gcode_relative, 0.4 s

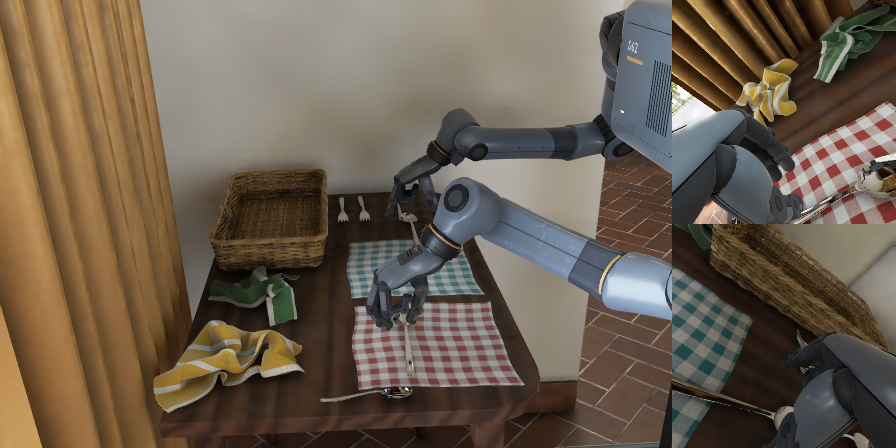R 457 -373 45, 1 0 -100, 98 -20 1, 67, tips 17 -11 123, 29 102 125, 6 44 75, -13 40 67. L 542 119 68, 0 -1 -100, -100 -7 0, 23, tips 16 -27 123, 25 -67 124, 6 -66 124, -13 -41 66. Base. Camera 646 1064 648, -1 -92 -40, -100 3 -4

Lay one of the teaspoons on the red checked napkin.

T1 G91 G1 X0.0 Y0.0 Z0.0 A0.0 B0.0 C0.0 S68.9
T1 M100 (thumb) -0.1 -1.0 -0.5
T2 G91 G1 X0.0 Y0.0 Z0.0 A0.0 B0.0 C0.0 S36.4
T2 M100 (thumb) 0.1 16.1 2.0
T2 M100 (index) 1.9 -17.9 3.0
T2 M100 (middle) 0.0 15.1 -14.0
